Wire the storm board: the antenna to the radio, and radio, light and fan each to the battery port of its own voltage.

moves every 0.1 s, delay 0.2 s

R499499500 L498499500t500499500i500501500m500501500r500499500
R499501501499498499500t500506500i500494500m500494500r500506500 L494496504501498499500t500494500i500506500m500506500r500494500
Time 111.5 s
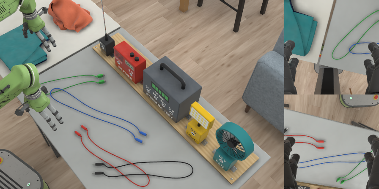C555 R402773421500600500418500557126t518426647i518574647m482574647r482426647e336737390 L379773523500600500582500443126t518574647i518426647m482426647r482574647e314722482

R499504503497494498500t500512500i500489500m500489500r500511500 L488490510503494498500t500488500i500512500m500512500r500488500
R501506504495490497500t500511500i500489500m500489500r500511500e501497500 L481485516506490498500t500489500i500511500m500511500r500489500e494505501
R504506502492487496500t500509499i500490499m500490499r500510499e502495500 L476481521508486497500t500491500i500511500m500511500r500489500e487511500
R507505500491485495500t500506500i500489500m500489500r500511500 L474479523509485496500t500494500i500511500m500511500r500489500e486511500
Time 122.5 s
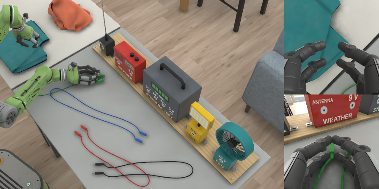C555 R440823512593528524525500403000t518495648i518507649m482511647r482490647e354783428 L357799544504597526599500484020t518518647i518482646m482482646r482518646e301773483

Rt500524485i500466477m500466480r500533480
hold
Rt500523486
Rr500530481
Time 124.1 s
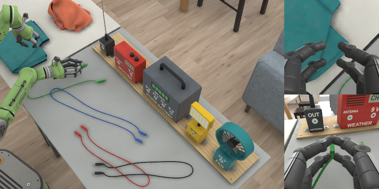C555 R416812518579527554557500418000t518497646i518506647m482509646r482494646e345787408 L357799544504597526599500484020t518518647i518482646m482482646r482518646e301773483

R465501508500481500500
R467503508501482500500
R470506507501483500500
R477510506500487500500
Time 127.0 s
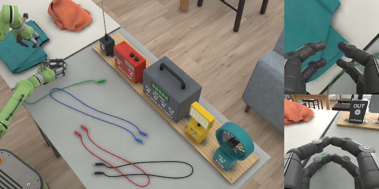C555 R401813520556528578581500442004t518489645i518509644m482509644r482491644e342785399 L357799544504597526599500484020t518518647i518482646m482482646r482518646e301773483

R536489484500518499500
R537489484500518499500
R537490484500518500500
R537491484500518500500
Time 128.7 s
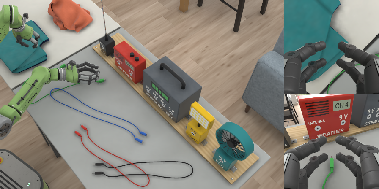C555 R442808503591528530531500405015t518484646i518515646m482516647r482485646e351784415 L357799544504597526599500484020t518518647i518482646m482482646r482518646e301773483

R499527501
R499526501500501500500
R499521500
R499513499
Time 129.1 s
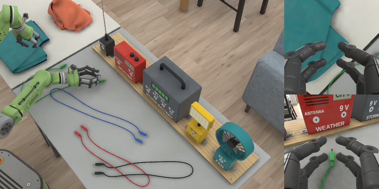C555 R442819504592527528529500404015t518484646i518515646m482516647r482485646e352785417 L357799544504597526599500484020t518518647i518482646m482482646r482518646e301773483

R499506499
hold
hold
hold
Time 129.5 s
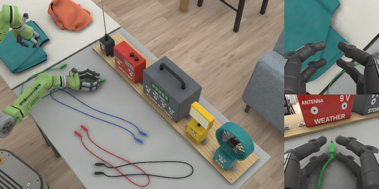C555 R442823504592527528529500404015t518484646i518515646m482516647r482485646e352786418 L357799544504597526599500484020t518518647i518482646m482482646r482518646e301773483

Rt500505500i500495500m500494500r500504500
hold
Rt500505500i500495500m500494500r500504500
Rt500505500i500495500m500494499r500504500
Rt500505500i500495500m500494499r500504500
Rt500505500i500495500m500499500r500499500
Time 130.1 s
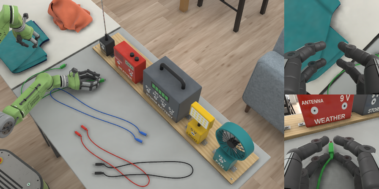C555 R442823504592528528529500404004t518490646i518510647m482510647r482488646e352786418 L357799544504597526599500484020t518518647i518482646m482482646r482518646e301773483

Rt500505500i500495500r500500499
Rt500505500i500494500
Rt500506499i500493499r500501500
Rt500507497i500489495m500489496r500510497
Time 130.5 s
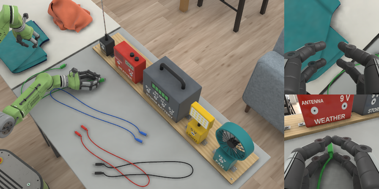C555 R442823504592528528529500404000t518494647i518507648m482509647r482488647e352786418 L357799544504597526599500484020t518518647i518482646m482482646r482518646e301773483

Rt500515491i500477487m500478489r500521491
Rt500523486i500467478m500468481r500531483
Rt500524485i500465477m500467479r500532481
Ri500466477m500467479
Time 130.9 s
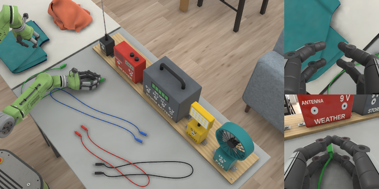C555 R442823504592528528529500404000t518496647i518506648m482507647r482490646e352786418 L357799544504597526599500484020t518518647i518482646m482482646r482518646e301773483

hold
R500495498
R499484496501501500500
R499473494502501499500
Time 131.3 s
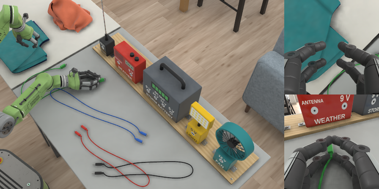C555 R442823504592528528529500404000t518496647i518506648m482507647r482491646e352786418 L357799544504597526599500484020t518518647i518482646m482482646r482518646e301773483

R499465493505500495500
R499461495507498490500
R497461500508495487500
R495462505509493486500
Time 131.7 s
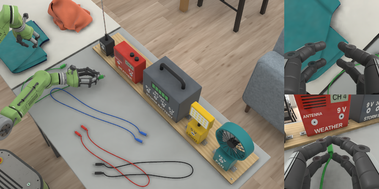C555 R442810501593522529529504404000t518496647i518506648m482507647r482491646e350786413 L357799544504597526599500484020t518518647i518482646m482482646r482518646e301773483

R492464508508492486500
R488467509507490486500
R484470510507488487500
R480474511506486489500
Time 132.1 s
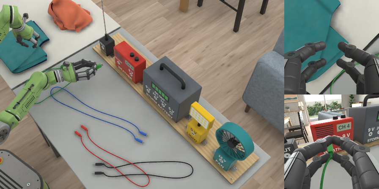C555 R439794504591499541541508409000t518496647i518506648m482507647r482491646e348788409 L357799544504597526599500484020t518518647i518482646m482482646r482518646e301773483

R477480512503485491500
R475486513501484492500
R472494513499483495500
R472502513496482497500
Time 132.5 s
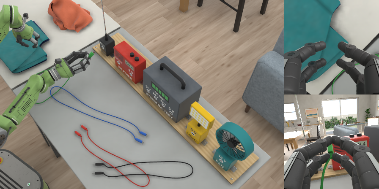C555 R430783510580483558560507420000t518496647i518506648m482507647r482491646e346790404 L357799544504597526599500484020t518518647i518482646m482482646r482518646e301773483

R472511511494483500500
R474521509491485503500
R477528506489487505500
R481533503488489507500
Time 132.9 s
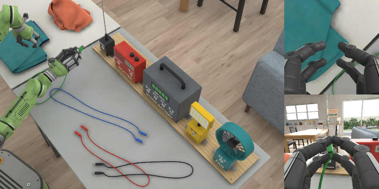C555 R418786516562486577578501437000t518496647i518506648m482507647r482491646e343790398 L357799544504597526599500484020t518518647i518482646m482482646r482518646e301773483

R484537500487492509500
R487538499486494509500
R489537498486495508500
R491532497488497507500
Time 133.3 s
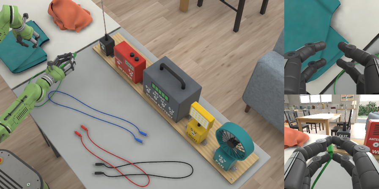C555 R410802517551508586586499449000t518496647i518506648m482507647r482491646e343780397 L357799544504597526599500484020t518518647i518482646m482482646r482518646e301773483

R493525497492498505500
R495517498495498503500
R497508499
hold
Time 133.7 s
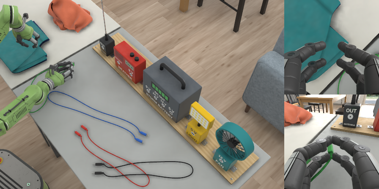C555 R406816517545525585588500453000t518496647i518506648m482507647r482491646e344772399 L357799544504597526599500484020t518518647i518482646m482482646r482518646e301773483

Rt500523486
hold
R500501499
R500506500
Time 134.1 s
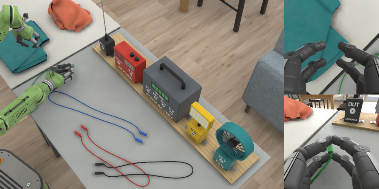C555 R406817517545527585589500454000t518496647i518506648m482507647r482491646e344771400 L357799544504597526599500484020t518518647i518482646m482482646r482518646e301773483

R499510500
R499511500
R499510499t500522487i500467479m500468481r500530483
Rt500512492i500479487m500480488r500520490
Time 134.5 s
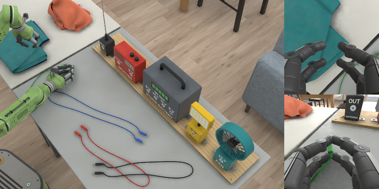C555 R406821517545527585589500454000t518496647i518506648m482507647r482491646e344774400 L357799544504597526599500484020t518518647i518482646m482482646r482518646e301773483

R500501499t500496498i500499496m500498497r500503498
Rt500488500i500511499m500509500r500493501
R499499500t500489501m500510500r500492501
Rm500510500r500492500
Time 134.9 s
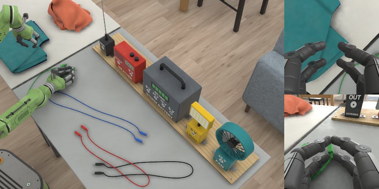C555 R406823517545527585589499454001t518491646i518507645m482510646r482489646e344777400 L357799544504597526599500484020t518518647i518482646m482482646r482518646e301773483

Rm500504500r500496500
Rt500499500i500502500r500499500
Rm500499500r500501500
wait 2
R500488499500495500500t500501500
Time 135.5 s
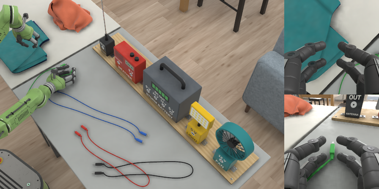C555 R406823517545527585589500454018t518483647i518517646m482517646r482483646e344777400 L357799544504597526599500484020t518518647i518482646m482482646r482518646e301773483

R499478500500490500500t500506498i500492498m500493498r500508498
R494475503500486500500t500501500i500499500m500499500r500502500
R487480507500483500500t500505498i500493498m500493498r500507498
R479487510500482500500t500498501i500502501m500502501r500497501e506492506 Le500501501
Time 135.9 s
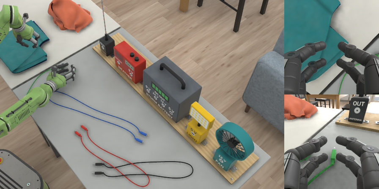C555 R404816517533527590594499466011t518486646i518513646m482514645r482487646e345772399 L357799544504597526599500484020t518518647i518482646m482482646r482518646e301773483

R474494511500482500500r500497501
R471497510500481500500
R470498508500481501500
R469499505500481501500
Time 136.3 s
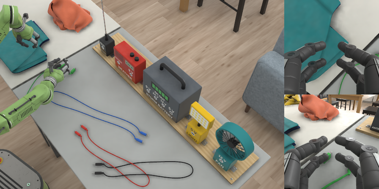C555 R395812522511527596599499489013t518485647i518514646m482515646r482485646e347770401 L357800544504597526599500484020t518518647i518482646m482482646r482518646e301773484

R469499502500481500500
R469499499500481500500
R469498497500481500500
R469498494500481500500
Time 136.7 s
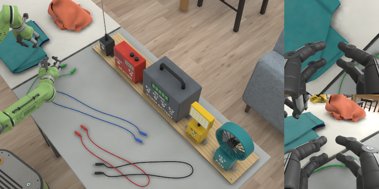C555 R379812523481527594598500520014t518485647i518515647m482516646r482485646e349770404 L357799544504597526599500484020t518518647i518482646m482482646r482518646e302773484

R469499491500481500500
R470499488500481500500
R470498485500481500500
R471498482500481500500
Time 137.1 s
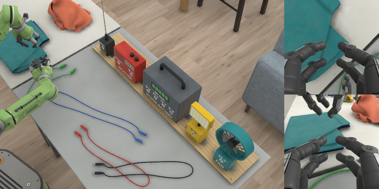C555 R365812519456527586589500546014t518485647i518515647m482516646r482485646e350770406 L357799544504597526599500484020t518518647i518482646m482482646r482518646e302773484

R472499480500481501500
R473499477500481501500e505495506 Le500501501
R474499475500481500500
R476498474500481500500
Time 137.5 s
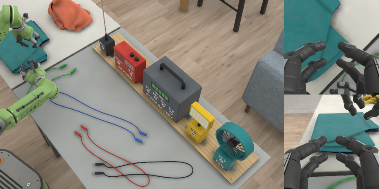C555 R353811510434527570573500569014t518485647i518515647m482516646r482485646e351769407 L357799544504597526599500484020t518518647i518482646m482482646r482518646e302774484

R477498472500481500500
R480498472500482500500
R483499473500483501500
R487500479500487501500
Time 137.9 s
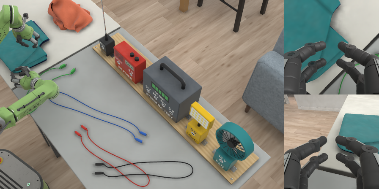C555 R343810498418527550552499585014t518485647i518515647m482516646r482485646e352767408 L357799544504597526599500484020t518518647i518482646m482482646r482518646e302774484

R492499486500491500500
R495499493
hold
hold
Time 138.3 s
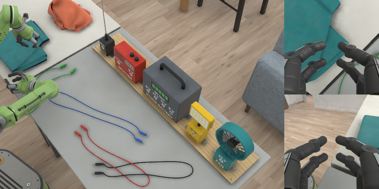C555 R339810491412527539540499592014t518485647i518515647m482516646r482485646e352766408 L357799544504597526599500484020t518518647i518482646m482482646r482518646e302774484

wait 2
R500499499
R500494499e501494502 L499494499
R499487499e501486502 L499486499e500483500
R499481499e501481502 L499480499e500478500
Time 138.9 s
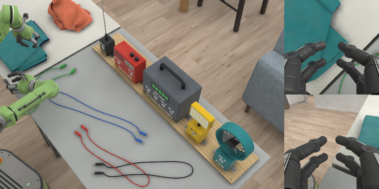C555 R339810491412527538540500592014t518485647i518515647m482516646r482485646e352766408 L357799544504597526599500484020t518518647i518482646m482482646r482518646e302774484

R499481499e501482502 L499481499
R499487499e501488502 L499487499
hold
hold
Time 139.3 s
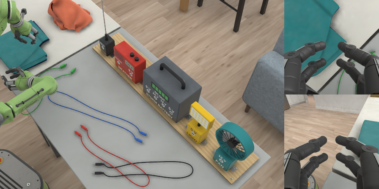C555 R339802491412527538540500592014t518485647i518515647m482516646r482485646e352758408 L357791544504596526599500484020t518518647i518482646m482482646r482518646e301765483

R499499500
hold
hold
B500499499
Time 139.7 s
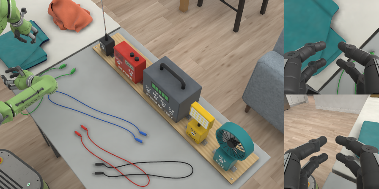C555 R339802491412527538540500592014t518485647i518515647m482516646r482485646e352758408 L357791544504597526599500484020t518518647i518482646m482482646r482518646e301765483

B501493497
B502484493
B503474489
B504465484
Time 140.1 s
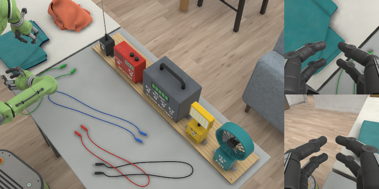C555 R342802490412528539541500591014t518485647i518515647m482516646r482485646e355758406 L360791543505597525599499483020t518518647i518482646m482482646r482518646e305765482

B504456480
B505449477
B505444475
B505441473
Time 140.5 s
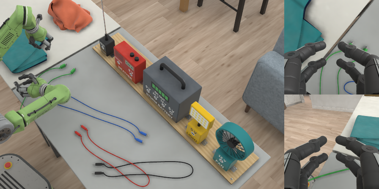C555 R364802477414527544546500589014t518485647i518515647m482516646r482485646e371758393 L385791529506597525597500477020t518518647i518482646m482482646r482518646e326765472

B505438472
B506438472
B506439472
L499499500 B506441473
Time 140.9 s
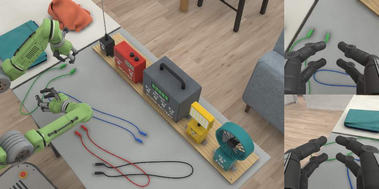C555 R393802457418527551553500585014t518485647i518515647m482516646r482485646e393758373 L418791507508597525595500469020t518518647i518482646m482482646r482518646e354765455

B505445476
B504452478
B504459481
B504467485
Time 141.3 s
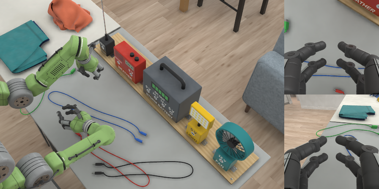C555 R416802438422527557559500581014t518485647i518515647m482516646r482485646e408758357 L445791487509597524593500463020t518518647i518482646m482482646r482518646e374765441

B503476489
B501486493
hold
hold
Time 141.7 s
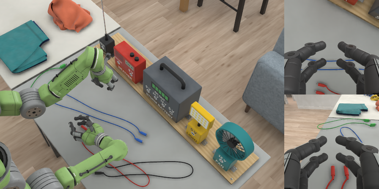C555 R429802426425527560562500578014t518485647i518515647m482516646r482485646e419758343 L460791473511596524591500459020t518518647i518482646m482482646r482518646e390765429

hold
hold
hold
R502511498
